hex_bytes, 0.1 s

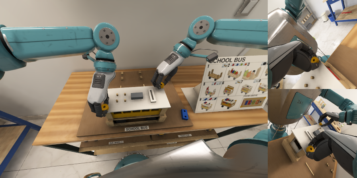R 125 297 277, -2 100 -2, -90 -2 -43, 19, tips 15 29 124, 24 64 125, 6 64 125. L -109 297 163, 0 100 -3, 14 3 99, 20, tips 16 -29 124, 24 -64 125, 6 -63 125. Base. Head -16 50. Camera 485, 0 77 64, 100 0 0

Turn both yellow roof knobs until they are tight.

8027FB8037FC7FAA21F378008008008008008008008008007FC7FE7FF80B7FCA35F2B800800800800800800800800800800800800800800
